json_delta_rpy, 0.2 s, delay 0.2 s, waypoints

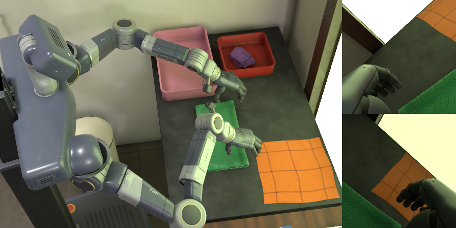R 588 -144 62, 4 0 -100, 99 -14 4, 69, tips 15 5 124, 21 89 126, 4 89 125, -13 89 122, -27 87 110. L 640 77 64, 4 -1 -100, -95 30 -4, 69, tips 15 -4 125, 21 -89 125, 4 -88 125, -12 -89 122, -28 -90 109. Base. Camera 110 -959 1429, 17 60 -78, 94 -33 -5

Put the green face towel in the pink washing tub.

{"right": {"position": {"x": 0.6, "y": 1.2, "z": -40.8}, "rotation": {"roll": 0.0, "pitch": 0.1, "yaw": 0.0}, "grip": 0.56, "thumb": {"thumb_x": 0.1, "thumb_y": 8.7, "thumb_z": 0.0}, "index": {"index_x": 0.0, "index_y": -7.0, "index_z": 0.0}, "middle": {"middle_x": 0.0, "middle_y": -8.8, "middle_z": 0.0}, "ring": {"ring_x": 0.0, "ring_y": -7.2, "ring_z": 0.0}, "little": {"little_x": -1.0, "little_y": -1.2, "little_z": -0.2}}, "left": {"position": {"x": 0.9, "y": -4.2, "z": -40.4}, "rotation": {"roll": 0.0, "pitch": 0.1, "yaw": 0.0}, "grip": 0.57, "thumb": {"thumb_x": 0.1, "thumb_y": -5.8, "thumb_z": 0.0}, "index": {"index_x": 0.0, "index_y": 9.3, "index_z": 0.0}, "middle": {"middle_x": 0.0, "middle_y": 8.9, "middle_z": 0.0}, "ring": {"ring_x": 0.0, "ring_y": 7.2, "ring_z": 0.0}, "little": {"little_x": 0.1, "little_y": 8.4, "little_z": 0.7}}, "base": {"forward": -0.1, "left": -0.7, "turn_left": 0.0}}
